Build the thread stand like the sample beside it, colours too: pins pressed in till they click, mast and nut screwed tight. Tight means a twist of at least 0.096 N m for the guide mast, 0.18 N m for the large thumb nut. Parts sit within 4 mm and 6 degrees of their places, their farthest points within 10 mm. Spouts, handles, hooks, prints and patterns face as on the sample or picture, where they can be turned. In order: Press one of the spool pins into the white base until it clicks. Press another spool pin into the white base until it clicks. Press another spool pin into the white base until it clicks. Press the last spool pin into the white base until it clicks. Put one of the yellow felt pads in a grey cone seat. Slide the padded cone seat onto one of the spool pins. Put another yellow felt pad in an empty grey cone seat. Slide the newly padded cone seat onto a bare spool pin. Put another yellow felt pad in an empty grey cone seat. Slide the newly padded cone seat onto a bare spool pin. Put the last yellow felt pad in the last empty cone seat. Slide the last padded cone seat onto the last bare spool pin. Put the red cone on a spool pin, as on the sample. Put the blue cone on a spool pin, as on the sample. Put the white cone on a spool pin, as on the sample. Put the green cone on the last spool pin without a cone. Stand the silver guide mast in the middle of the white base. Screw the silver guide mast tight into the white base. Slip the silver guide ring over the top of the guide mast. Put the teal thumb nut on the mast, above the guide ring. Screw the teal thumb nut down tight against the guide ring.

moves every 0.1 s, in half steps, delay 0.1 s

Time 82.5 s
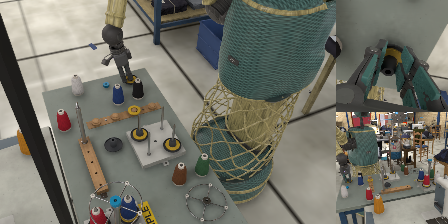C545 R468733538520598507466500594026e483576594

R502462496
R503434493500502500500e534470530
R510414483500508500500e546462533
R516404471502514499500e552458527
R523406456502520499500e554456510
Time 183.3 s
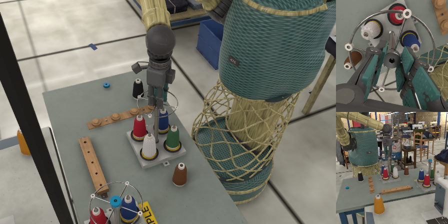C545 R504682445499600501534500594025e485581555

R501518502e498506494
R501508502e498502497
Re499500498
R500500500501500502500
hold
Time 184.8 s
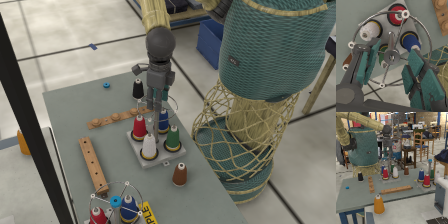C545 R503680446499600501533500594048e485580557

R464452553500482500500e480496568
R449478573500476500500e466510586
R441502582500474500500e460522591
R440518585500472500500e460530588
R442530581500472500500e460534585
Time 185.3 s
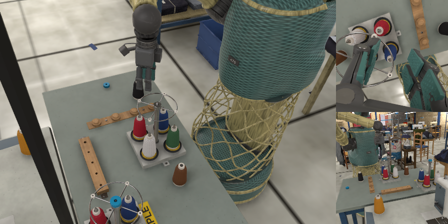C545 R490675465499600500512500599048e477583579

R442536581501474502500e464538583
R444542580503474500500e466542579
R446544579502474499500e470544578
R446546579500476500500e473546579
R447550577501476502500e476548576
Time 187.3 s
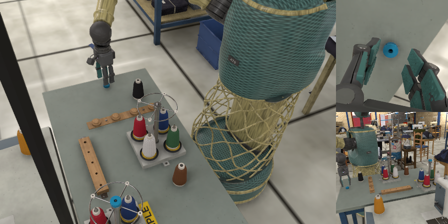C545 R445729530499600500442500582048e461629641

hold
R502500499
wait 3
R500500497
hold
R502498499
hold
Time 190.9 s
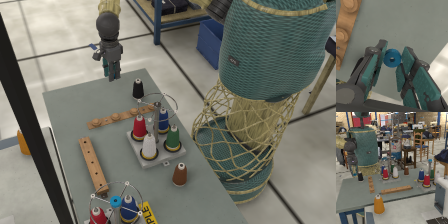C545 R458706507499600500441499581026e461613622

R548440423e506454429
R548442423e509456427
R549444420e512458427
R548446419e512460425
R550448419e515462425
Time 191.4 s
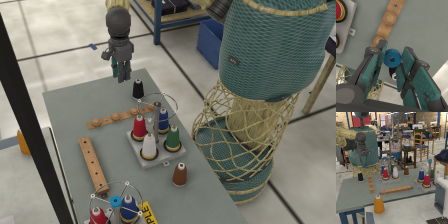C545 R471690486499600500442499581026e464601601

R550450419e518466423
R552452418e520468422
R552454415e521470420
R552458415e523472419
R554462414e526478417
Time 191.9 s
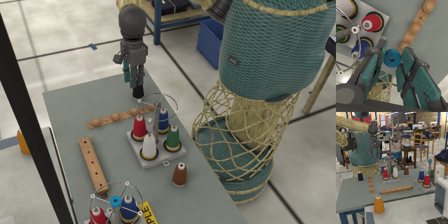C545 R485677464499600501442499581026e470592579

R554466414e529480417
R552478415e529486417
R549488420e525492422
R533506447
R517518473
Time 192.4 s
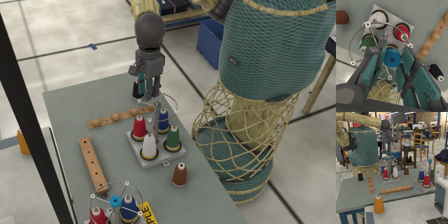C545 R498673443499600501442499581026e477588558

R506516491
hold
hold
hold
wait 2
R498500501
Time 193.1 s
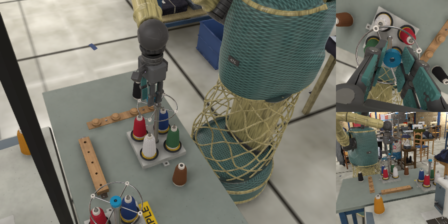C545 R499675442499600500442499581026e477589557

hold
hold
hold
R513498508
R525500514
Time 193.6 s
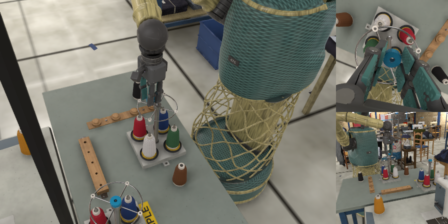C545 R499675443499600500442499581026e477589557

R529512516e502496506
R525524514e498502501
R513526508e496504498
R506520501e496506495
R503514500e496506495
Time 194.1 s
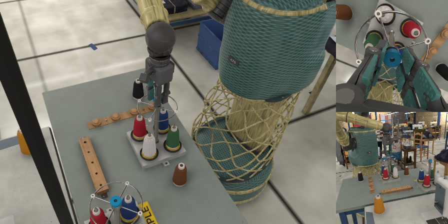C545 R504680446499600500442499581026e477588557

R500514500e498504497
R500508500e499502498
Re499502498
hold
hold
R501502502501522502500
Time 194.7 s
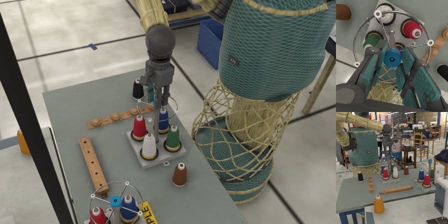C545 R504681445499600500442500581026e477589557

R501502502501544502500e518480497
R501502502500564500500
R501502502500580500500e537462493
R503502500501588502500e545456490
R501502502501590502500
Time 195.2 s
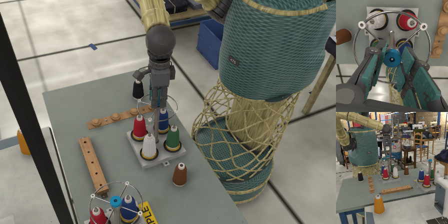C545 R504681445499600500499500600026e485581556

R501502502500590500500e551456488
R501502502500588500500e549460489
R501502502500574500500
R501502502500556500500e536474491
R501502502501532502500
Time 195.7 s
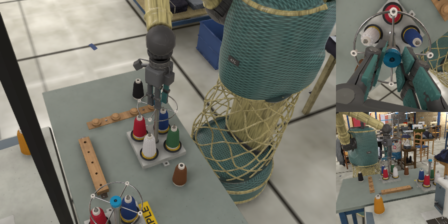C545 R504681445499600500564500577026e497571553

hold
hold
R501502502500500500511
hold
hold
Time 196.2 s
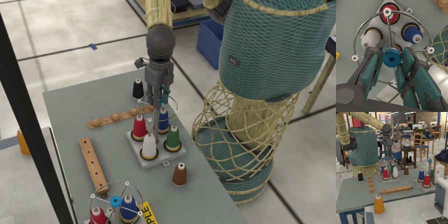C545 R504682446499600500568500573038e498570552

hold
R502498499500496500500
R500498500500476500500e482512506
R500500500500450500500
R500502500500424500500e452538512
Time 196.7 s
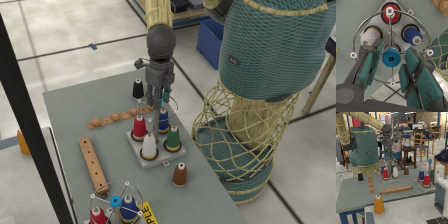C545 R504682446499600500553500585037e494573553

R500500500500404500500e441548513
R500500500501396502500e441552513
R500500500501394502500
R501500502502394499500e450554509
R503500500502394499500e449554507
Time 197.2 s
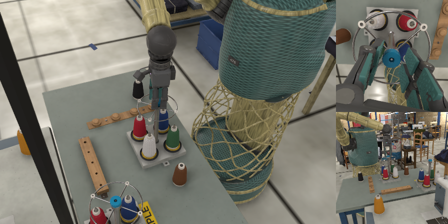C545 R504681446499600500462499592037e480586557

R500502500502392499500
R500500500500392500500e461550504
R502498499500394500500
R500500500502394499500e467548502
R500500500502394499500e467550499
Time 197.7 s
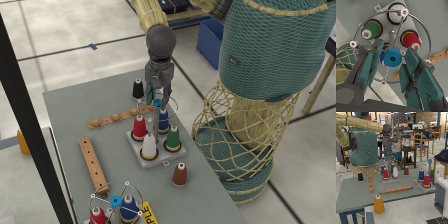C545 R504681446499600500401499517037e469599558

R502502499500394500500
R502500499500394500500e476542498
R503498500500394500500e476546498
R500502500502394499500
R500502500500394500500e482540496
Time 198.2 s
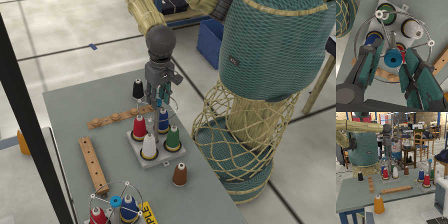C545 R504681446499600500432499426037e463611557

R503500500500394500500e480542497
R500500500500394500500e482540496
R500500500502392499500e485536496
R500500500500392500500e488534494
R502500499500394500500e488534494
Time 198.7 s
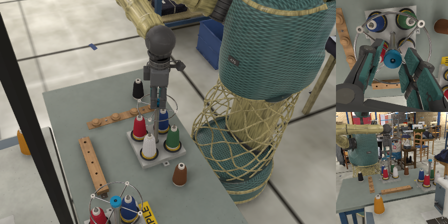C545 R504681446499600500526500403037e458621556

R500500500500394500500e488536494
R500500500500394500500
R501500502500396500500e491532494
R503498500501412502500
R502502499503436500500
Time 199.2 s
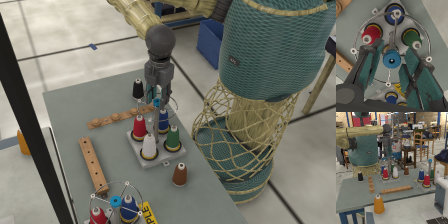C545 R504681446499600500593501464037e455629555

R502500499502466499500
R502500499500488500500e497510500
hold
R500500500500500500462
hold
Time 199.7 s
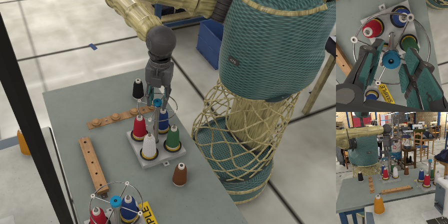C545 R504681446499600500598501479037e455631555

hold
hold
R502500499500504500500
R502500499500526500500
R503500500500550500500e502488503
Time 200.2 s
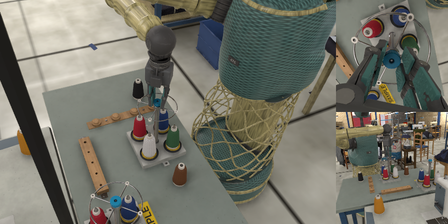C545 R504681446499600500596501471027e456630555

R503500500498576501500
R500500500498596501500e507472507
R500500500500606500500
R500500500500608500500e511468505
R501498502500606500500e511470505
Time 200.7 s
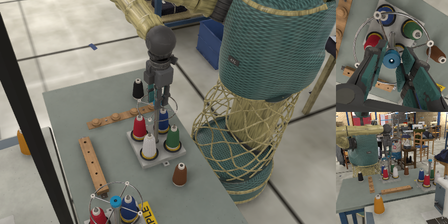C545 R504681445499600500540501408027e458622556

R500498500498606501500e512468503
R500498503498608501500
R500498503500608500500e516462506
R500498503500606500500e517466503
R500498503501606502500e518462502
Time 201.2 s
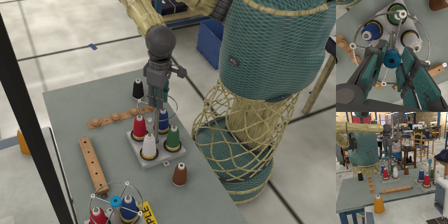C545 R504681445499600500445499417027e462613557

R500498503501606502500
R501498504500608500500e521458502
R501498504500608500500
R501498504500606500500e526456501
R502498503501606502500e527458500
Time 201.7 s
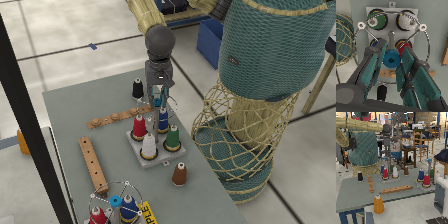C545 R504681445499600499400499502026e468602558

R502498503500608500500
R502498503500608500500e535452497
R502498503501606502500
R502498503500606500500e539452496
R504498502500606500500
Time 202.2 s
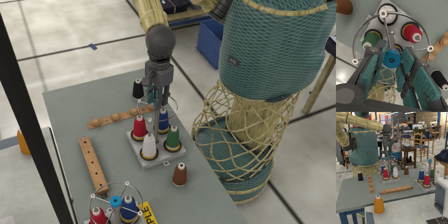C545 R504681445498600500448500585026e477589557

R504498502500606500500e546450492
R504498502500606500500
R504498502500606500500e555448490
R504498502500604500500
R503498500500588500500e552458490
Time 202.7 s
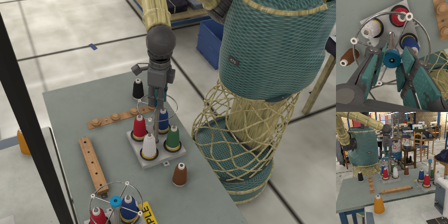C545 R504682446499600500543500590026e491575554

R503498500500564500500
R503496500500536500500
hold
hold
R503496500500498500511
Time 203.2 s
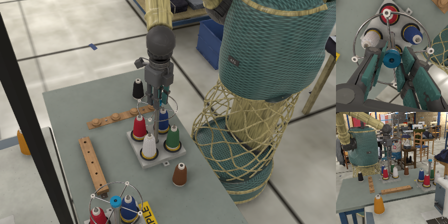C545 R504682446499600501568500573026e497571553

hold
hold
hold
R500502500500496500500
R500500500500476500500e479514505
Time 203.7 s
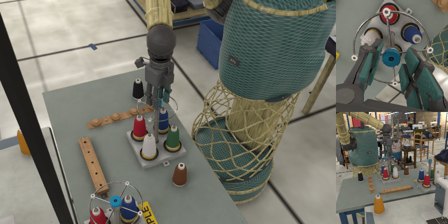C545 R504681446499600501567500574038e497571553

R500500500500450500500
R500500500500424500500e451538513
R501502502500404500500
R500500500500394500500e442554512
R502500499502394499500
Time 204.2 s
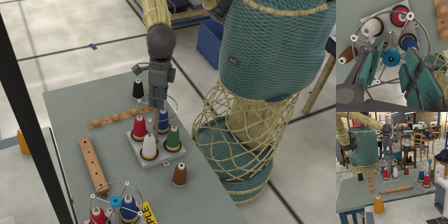C545 R504681446499600500500500600038e484581556

R500502500502394499500e449554505
R500500500500394500500e452554505
R501502502500394500500e456552504
R500502500502394499500e462550502
R502500499503394500500e467548499
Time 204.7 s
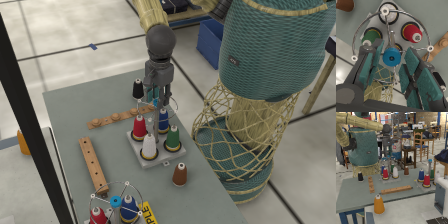C545 R504681446499600500416499554038e472595557

R502500499500394500500
R501500502500392500500e471546501
R501500502500392500500
R500502500502394499500e475544496
R502500499502394499500e476544495
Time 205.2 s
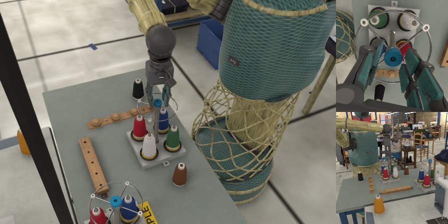C545 R504681446499600500409499458038e464607558

R502500499500394500500e479542495
R500500500500394500500e480540497
R500502500500394500500e482540496
R500502500500394500500e485538496
R502500499500392500500e486536495
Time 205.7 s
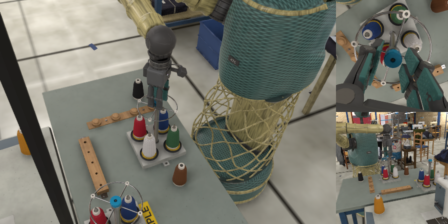C545 R504681446499600500486500401038e459618557

R502500499500392500500e488534494
R502500499502394499500e488534494
R501502502503394500500e488534494
R500500500500394500500
R500500500500396500500e492528496
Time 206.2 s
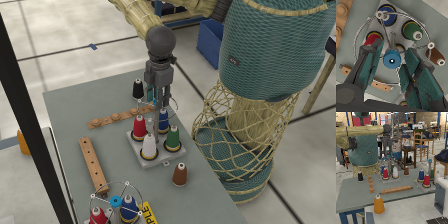C545 R504681446499600500576501435038e456627555

R500500500500414500500
R502500499502436499500e495520496
R503498500500464500500
R503500500500488500500
R500500500
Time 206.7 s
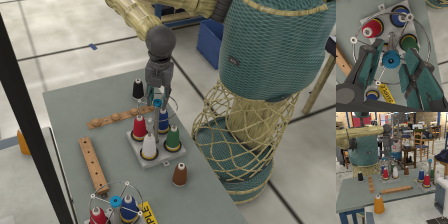C545 R504681446499600500598501479038e455631555

R500500500500500500462
hold
hold
R502500499
R502500499500504500500
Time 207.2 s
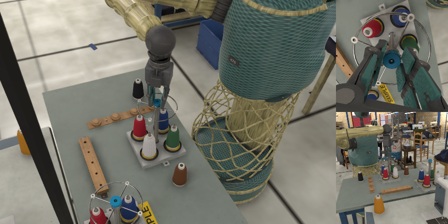C545 R504681446499600500598501479027e455631555

R503500500500524500500e502496499
R503500500500550500500
R503500500500578500500e505480504
R501500502500598500500e508474504
R501500502500606500500e509470506
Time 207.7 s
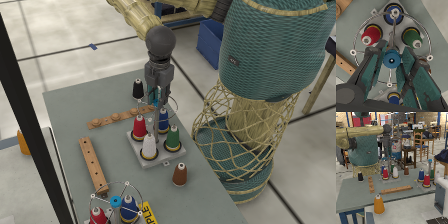C545 R504681446499600500573501432027e456627555

R501500502500608500500e511468505
R501500502501608502500e512466503
R501500502501608502500e514464502
R501500502500608500500e514464505
R501498502500608500500e515462504
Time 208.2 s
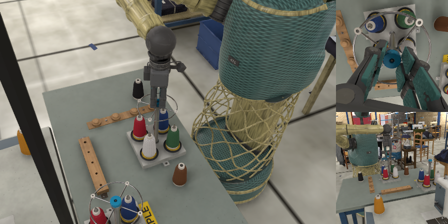C545 R504681445499600500482500402027e459618556

R500498503500606500500e516462506
R500498503500608503500e518460504
R500498503501608502500
R502498503500608500500e522456504
R502498503500608500500e522458504
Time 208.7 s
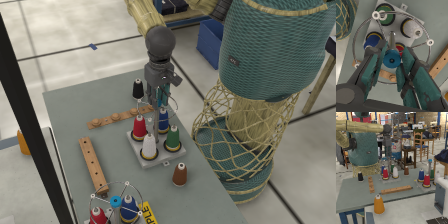C545 R504682445499600500407499462027e464607557

R501498504500608500500e526458501
R502498503501608502500e527454500
R502498503501608502500
R502498503500608500500e533450498
R502498503500608500500
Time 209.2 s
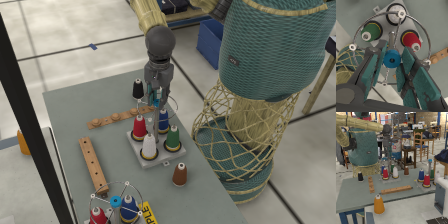C545 R504682445499600500418499558027e472595557

R502498503500608500500e539452496
R502498503500608500500
R504498502500608500500e547450493
R504498502500608500500
R504498502500608500500e553448489
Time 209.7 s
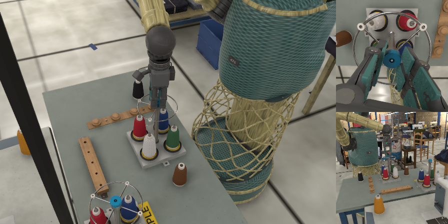C545 R504682445499600500505500600026e484582556

R504498502500604500500
R503498500500588500500e549458489
R503498500500566500500
R503496500500536500500
hold
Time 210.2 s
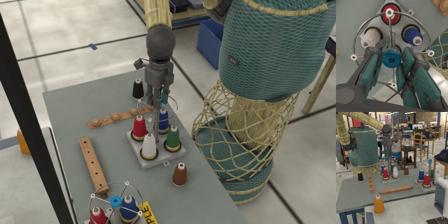C545 R504682446499600500567501574026e495572553

R503496500500502500500
hold
R503496500500500500511
hold
hold
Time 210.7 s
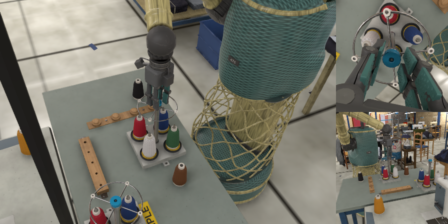C545 R504681446499600500568501573038e495572553

hold
R500502500500496500500
R500500500500476500500e481514504
R500500500500450500500
R500502500500424500500e454538511
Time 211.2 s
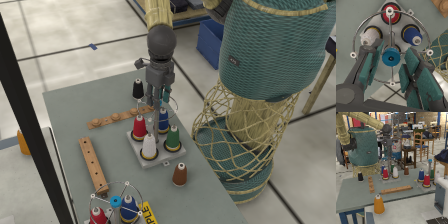C545 R504681446499600500553501585038e492574554

R500500500502404499500e444550511
R500500500502396499500e444554511
R500500500500394500500e447554509
R503502500500392500500
R500500500500394500500e456550504
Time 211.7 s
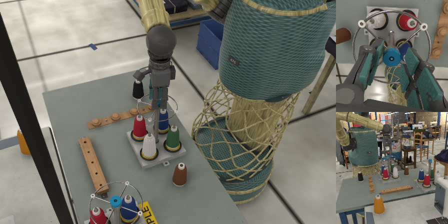C545 R504681446499600500461500592038e478588557

R500500500501394502500e458552503
R500502500503394500500
R500502500502394499500e467548499
R502500499502394499500e467550502
R500500500500394500500
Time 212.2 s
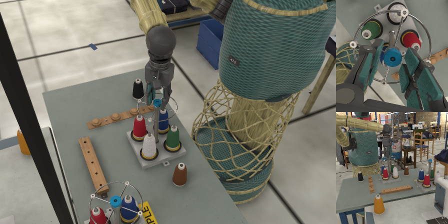C545 R504681446499600500402499518038e468601557

R500502500500392500500e474544499
R503500500500392500500e474546499
R500502500502394499500e476546498
R500500500502394499500
R502500499500394500500e482538496
